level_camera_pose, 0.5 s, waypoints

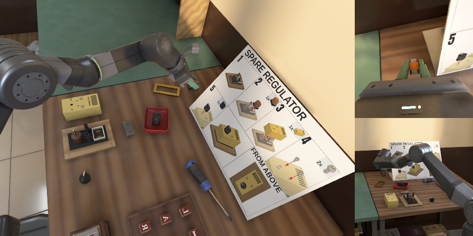R 135 557 572, 65 74 16, 23 0 -97, 26. Camera 1363, 10 81 58, 99 -12 0
R534639393565574516523500403026

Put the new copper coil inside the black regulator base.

R513636366564574481471500404000
